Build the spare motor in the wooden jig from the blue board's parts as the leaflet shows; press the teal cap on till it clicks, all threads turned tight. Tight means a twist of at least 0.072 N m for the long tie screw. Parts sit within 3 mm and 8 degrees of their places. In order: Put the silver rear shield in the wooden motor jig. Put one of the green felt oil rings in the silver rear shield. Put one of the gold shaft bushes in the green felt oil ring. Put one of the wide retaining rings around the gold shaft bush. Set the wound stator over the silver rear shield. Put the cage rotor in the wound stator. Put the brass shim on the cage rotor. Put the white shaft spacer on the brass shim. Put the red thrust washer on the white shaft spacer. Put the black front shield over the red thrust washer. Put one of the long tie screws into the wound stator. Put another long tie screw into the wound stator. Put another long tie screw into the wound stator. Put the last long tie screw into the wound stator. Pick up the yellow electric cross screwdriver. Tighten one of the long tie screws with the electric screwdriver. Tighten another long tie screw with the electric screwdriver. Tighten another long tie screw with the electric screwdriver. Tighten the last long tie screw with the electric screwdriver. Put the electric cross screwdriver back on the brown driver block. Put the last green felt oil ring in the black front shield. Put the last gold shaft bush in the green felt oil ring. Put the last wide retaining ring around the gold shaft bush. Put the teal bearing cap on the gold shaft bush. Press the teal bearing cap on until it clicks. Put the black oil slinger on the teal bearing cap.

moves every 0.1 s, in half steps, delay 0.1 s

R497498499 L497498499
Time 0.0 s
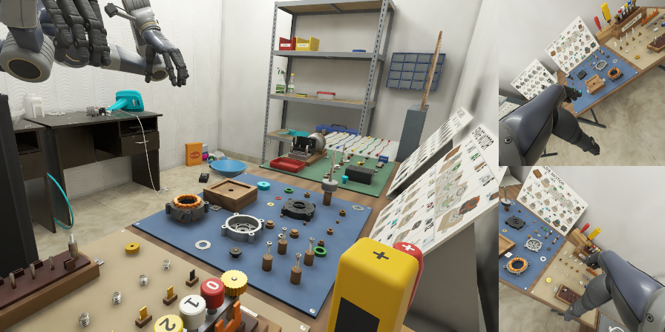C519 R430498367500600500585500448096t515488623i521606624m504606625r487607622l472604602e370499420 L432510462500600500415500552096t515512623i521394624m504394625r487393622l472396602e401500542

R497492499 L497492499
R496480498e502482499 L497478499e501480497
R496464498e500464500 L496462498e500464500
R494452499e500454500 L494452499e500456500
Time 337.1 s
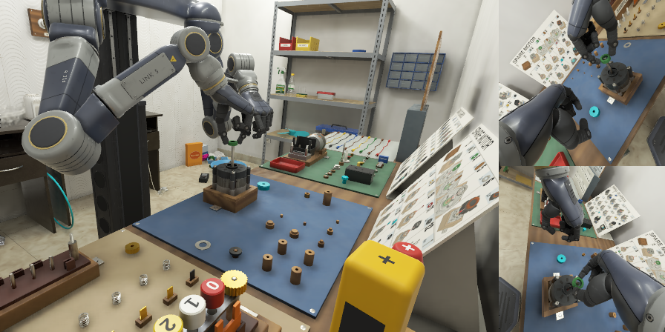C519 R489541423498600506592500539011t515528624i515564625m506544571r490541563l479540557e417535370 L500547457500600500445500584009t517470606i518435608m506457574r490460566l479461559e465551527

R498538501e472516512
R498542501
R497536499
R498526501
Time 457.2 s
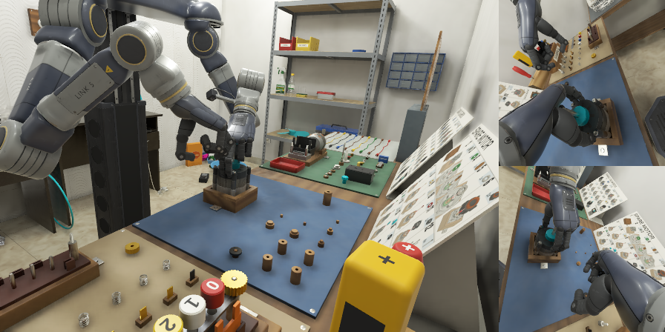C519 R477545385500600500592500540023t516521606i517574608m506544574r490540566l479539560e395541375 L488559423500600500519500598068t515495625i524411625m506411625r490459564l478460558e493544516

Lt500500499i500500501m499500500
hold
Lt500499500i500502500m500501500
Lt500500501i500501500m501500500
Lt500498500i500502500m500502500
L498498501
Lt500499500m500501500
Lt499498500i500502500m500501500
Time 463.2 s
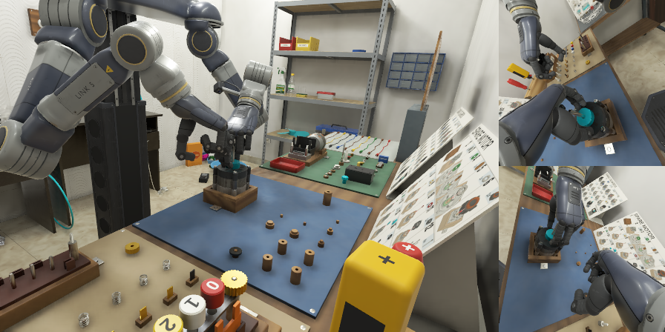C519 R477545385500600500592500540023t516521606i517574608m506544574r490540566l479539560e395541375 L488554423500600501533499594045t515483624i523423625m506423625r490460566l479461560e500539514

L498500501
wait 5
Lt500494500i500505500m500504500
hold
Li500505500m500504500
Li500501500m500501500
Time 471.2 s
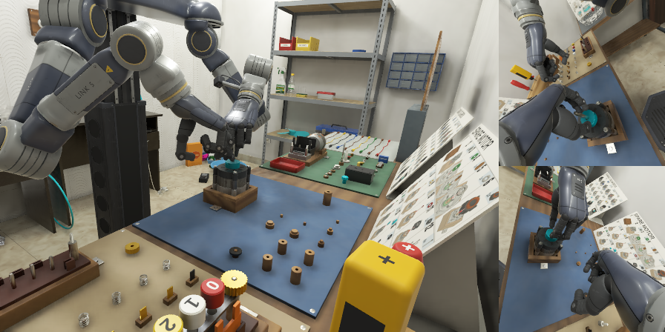C519 R477545385500600500592500540023t516521606i517574608m506544574r490540566l479539560e395541375 L488550423500600501533499594019t515471624i524437626m507436626r490460566l479461560e502538512

Lt500501500i499502500m500501500
Lt500497499i499503499m500504499r500500499l500500499
Lt500498500i500500499m500501500r500499500l501500500
Li500499500r500500501
Lr500500501
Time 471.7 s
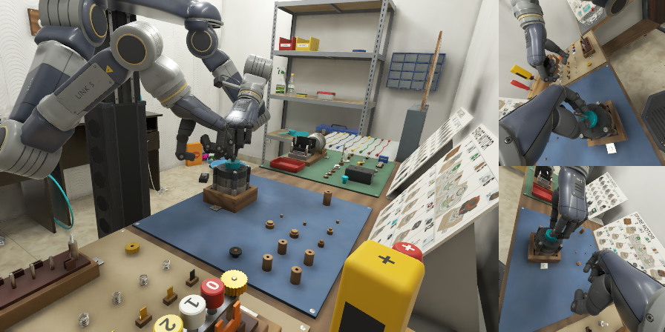C519 R477545385500600500592500540023t516521606i517574608m506544574r490540566l479539560e395541375 L488550423500600501533500594012t515467624i523441625m507440625r490460565l479461559e501538512

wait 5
L499502503
L499506503
L498506501
L498506501
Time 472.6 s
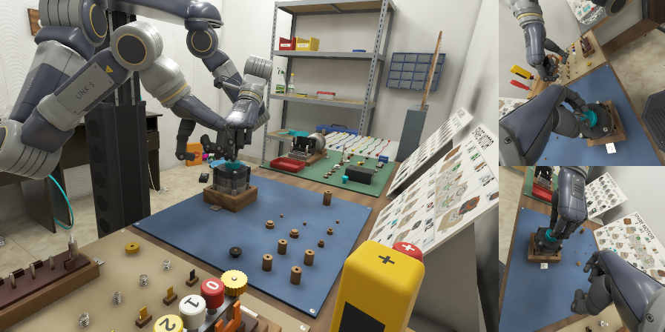C519 R477545385500600500592500540023t516521606i517574608m506544574r490540566l479539560e395541375 L488551423500600501533499594013t515467624i523439626m507439625r490460566l479461560e501539513

L498508501
L499508503
L499514503
Le497502507
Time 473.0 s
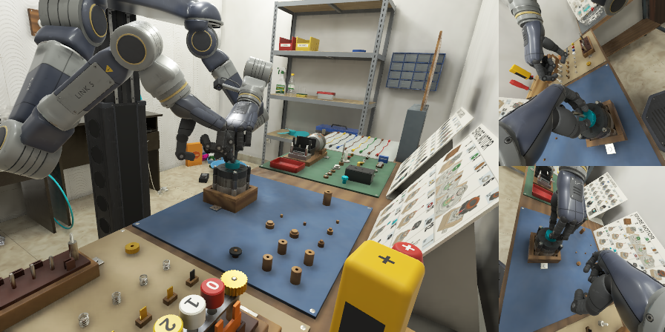C519 R477545385500600500592500540023t516521606i517574608m506544574r490540566l479539560e395541375 L488552423500600500533500594013t515467624i523439626m507439625r490460566l479461560e500539513

L499514503
Li501500500
hold
hold
Lt499500500
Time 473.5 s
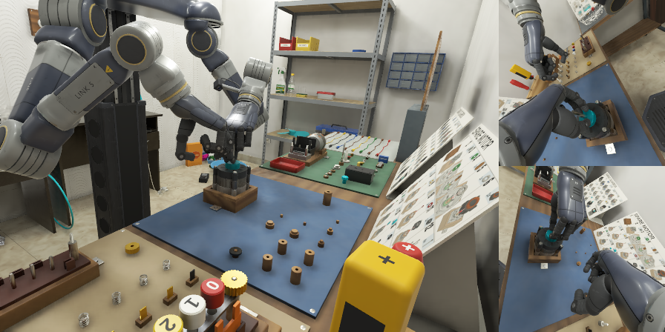C519 R477545385500600500592500540023t516521606i517574608m506544574r490540566l479539560e395541376 L488552423500600500533500594013t516467624i524439625m507439625r490460566l479461560e500539514

hold
Lm499500500
Li500501500
L498508501t499510500i500491500m499490500
L498500501t499521499i500482499m500480499
L499492503t499524499i501478499m500479499
L498488504t500511500i500487500
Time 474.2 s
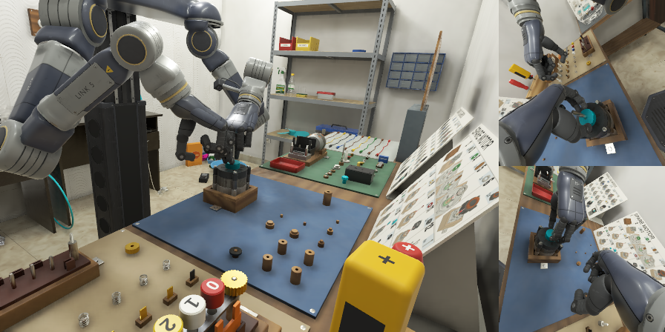C519 R477545385500600500592500540023t516521606i517574608m506544574r490540566l479539560e395541375 L489552423500600501533499594040t515481624i524427625m506425625r490460566l479461560e501539513

L497488502t500500501i500498501m501499501
L497492502i499503501m501504501
L498496501
Li500502500
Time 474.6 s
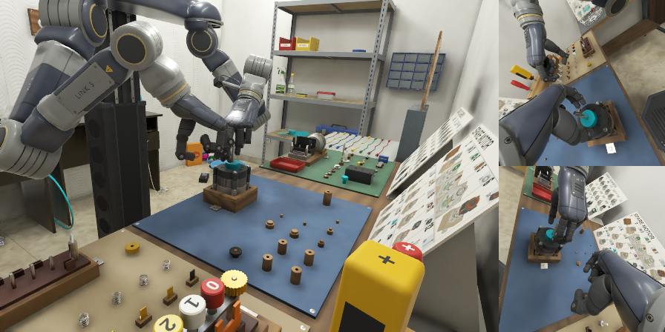C519 R477545385500600500592500540023t516521606i517574608m506544574r490540566l479539560e395541375 L488550423500600501533499594049t515485625i524421625m506421625r490460566l479461560e502538513

Lm500501500
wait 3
L499502503
L499506503
L498510501
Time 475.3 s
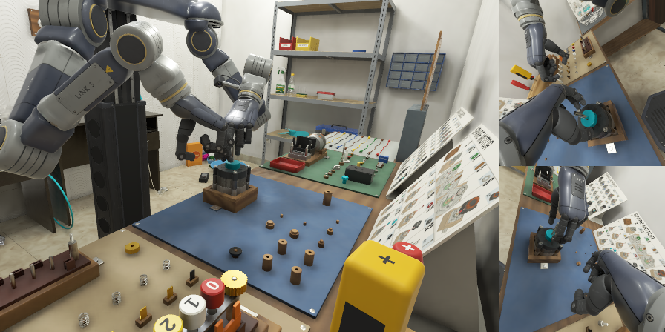C519 R477545385500600500592500540023t516521606i517574608m506544574r490540566l479539560e395541375 L488550423500600501533499594048t515485625i524422625m507422625r490460566l479461560e502538513

L498512501
L498512501
L498512501
L498510501
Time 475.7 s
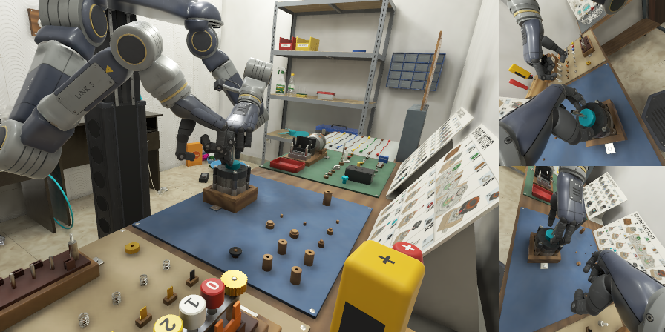C519 R477545385500600500592500540023t516521606i517574608m506544574r490540566l479539560e395541375 L488553423500600500533500594048t515485625i524422625m507422625r490460566l479461560e500539513

L499506503
L499502503
hold
L498500501
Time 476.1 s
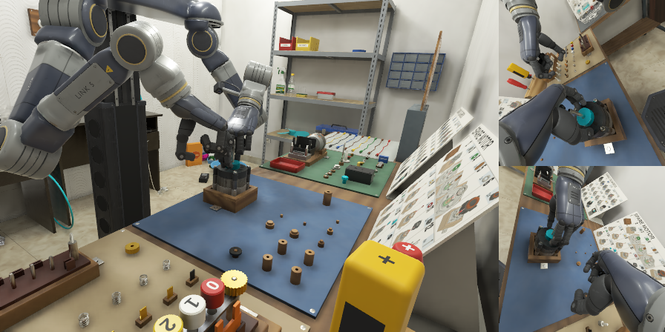C519 R477545385500600500592500540023t516521606i517574608m506544574r490540566l479539560e395541375 L488554423500600501533499594048t515485625i524422625m507422625r490460566l479461560e499540514

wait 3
L498502501t500495500i500505500m500505500
hold
Lt500495500i500505500m500505500
L499500503t500498500i500501500m500501500
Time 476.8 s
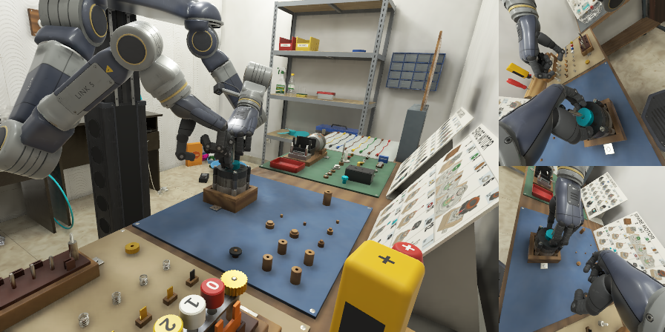C519 R477545385500600500592500540023t516521606i517574608m506544574r490540566l479539560e395541375 L488555423500600501533499594040t515481625i524426625m507426625r490460566l479461560e499540514

Lt501495499i500503500m500502500r500500498l500500498
Lt500498500i500501500m500501500r500500499l499500500
Lt500496499i500502499m500503499r500500498l500500499
Lr500500497l500500498
Lt500496499i500503499m500503499
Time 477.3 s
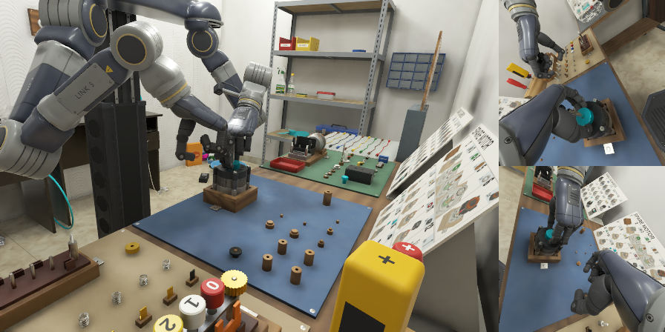C519 R477545385500600500592500540023t516521606i517574608m506544574r490540566l479539560e394541375 L488555423500600500533500594034t515477624i524429625m507428625r490460565l478461559e499540514

Li499503500r500500497l501500497
Lr500499498
L498496501l500499498
L498494501i500502500r500499499
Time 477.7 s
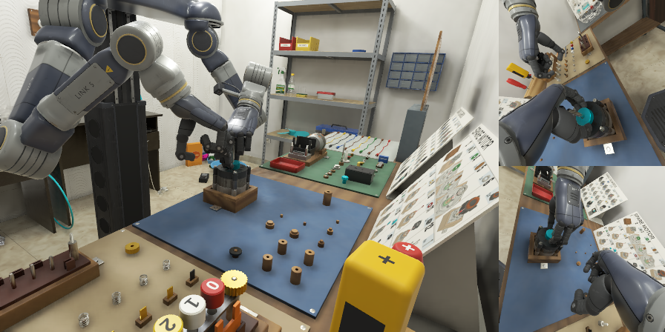C519 R477545385500600500592500540023t516521606i517574608m506544574r490540566l479539560e394541375 L488555423500600501533499594033t515477624i523430625m507428625r490459561l479461555e499540514

hold
L499494503
hold
hold
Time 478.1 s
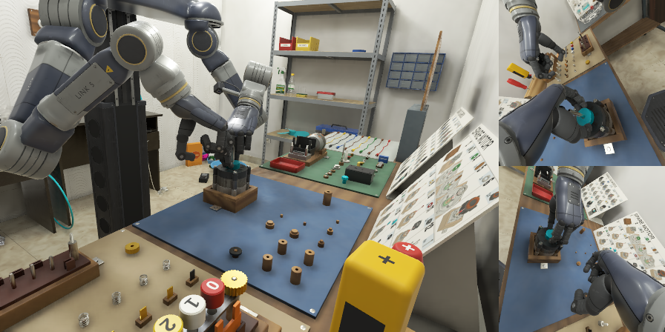C519 R477545385500600500592500540023t516521606i517574608m506544574r490540566l479539560e395541375 L488554423500600501533499594033t515477624i524430625m507428625r490459560l479460554e499540514

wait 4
R505498494500504500500t500502499i500498499 Lt500498500i500501500m500502500
R515500483500510500500t500504499i500495498m500500498r500500498l500500498 Lt499500500i499500500m500501500
R523510470500514500500t500501500i500499500m499500500r500501500l500499500 Lt500502500i500498500m500499500
R530524462500518500500m500500501r500500501l500500501 L498498501t500503500i500497500m500497500
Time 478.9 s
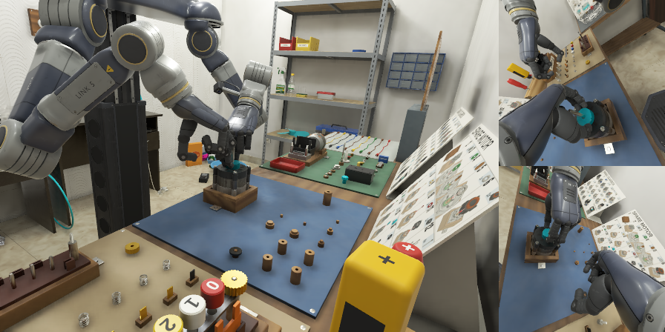C519 R478545383500600501593500536020t517523606i517571607m506544574r490540565l479539559e395541375 L488554423500600501533499594033t515477624i524429626m507428625r490459560l479460554e499540514

R535538456502524499500l500500501 Lt500504500i500496500m500496500
R538550449502528499500 L498496501t500505500i500494500m500495500r500500501l500500501
R540560448502530499500 L497486502t500505500m500497500r500501503l500501502
R539564451502530499500 L497470502r500501504l501502503
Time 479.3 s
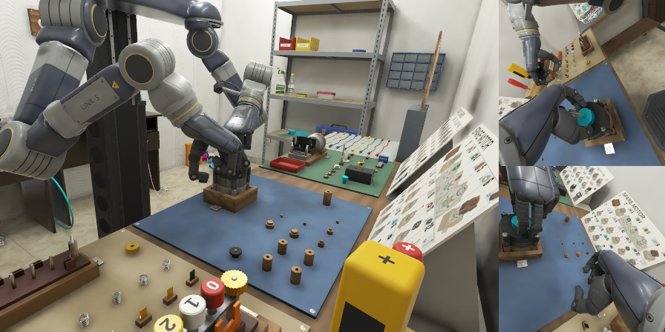C519 R486553374500600502598500520020t516522606i517572608m506544574r490540566l479539560e397542376 L489554423500600501533500594042t515481624i524424626m507423625r490459560l478460555e499540514

R534566457500528500500 L499452503r500501503l501501503
R527566465500526500500e503510515 L502440503r500500502
R517558476500522500500e500510517 L512434514500494500500r500500502
R510548486499518498500e499512520 L527436528500488500500l500500501
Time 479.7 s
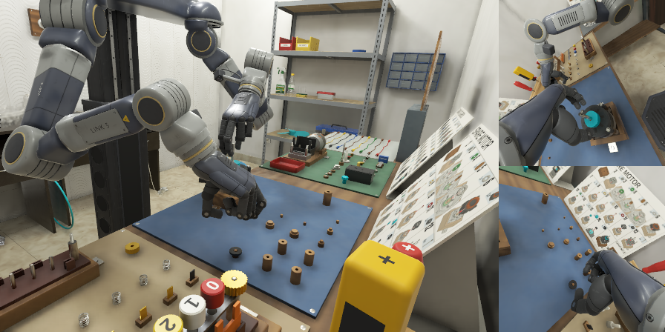C519 R494567364500600503600500499021t516522606i517572608m506544574r490540566l479539560e399544379 L489544423500600500533500594047t515484624i524422626m507422625r491460565l479461558e505536511

R505534497499514498500 L545454547500482500500
R500520500500508500500 L561476563500476500500e497498551
R498508501500504500500 L570494569500474500500e482506561
L570504566500476500500
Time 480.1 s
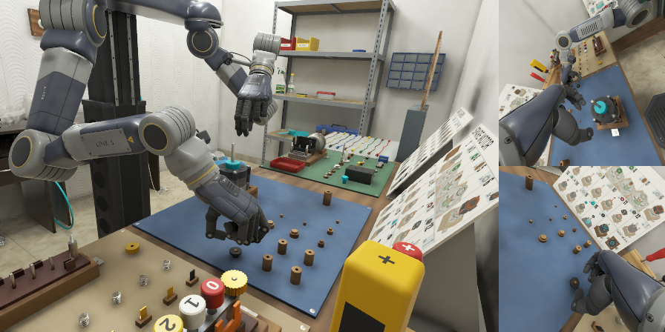C519 R495575362500600504599500489021t516522606i517572608m506544574r490540566l479539560e398546383 L498534432500600500521500598048t515485624i524422626m507422625r491460566l479461559e508532516

L565514562500478500500
L558522555502478499500
L544532542502480499500
L528536529500486500500
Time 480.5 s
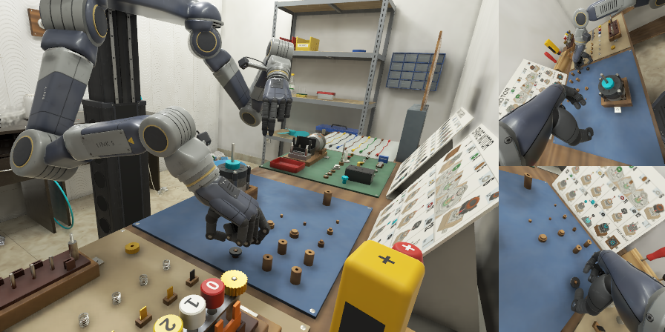C519 R495576362500600504599500488021t516522606i517572608m506544574r490540566l479539560e398546383 L513537446500600500503500600048t515485624i524422626m507422625r491460566l479461559e500536527

L513530515500490500500
L503522505502494499500
hold
L498502501
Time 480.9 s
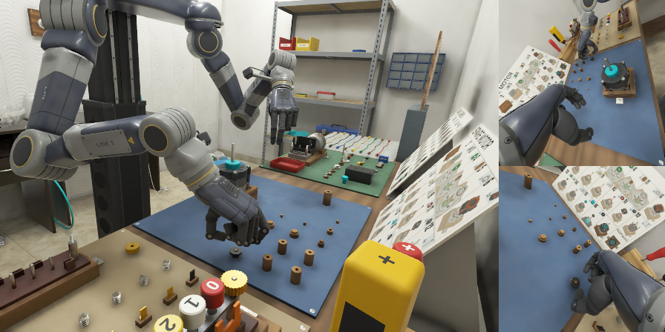C519 R495576362500600504599500488021t516522606i517572608m506544574r490540566l479539560e398546383 L517544450500600500495500600048t515485624i524422626m507422625r491460566l479461559e492541529

hold
hold
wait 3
L498500501500498500500
hold
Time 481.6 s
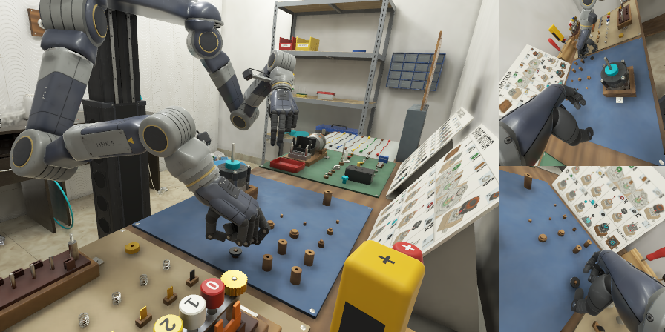C519 R495576362500600504599500488021t516522606i517572608m506544574r490540566l479539560e398546383 L517544450500600500494500600048t515485624i524422626m507422625r491460566l479461559e492541529

R499498503
L498498501
hold
hold
hold
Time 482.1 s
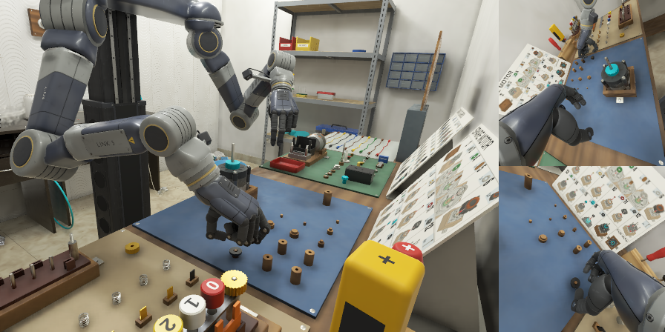C519 R495576362500600504599500488021t516522606i517572608m506544574r490540566l479539560e398546383 L517544450500600500494500600048t515485624i524422626m507422625r491460566l479461559e492541529

R500512500
R501524502
R499528503
R498524501
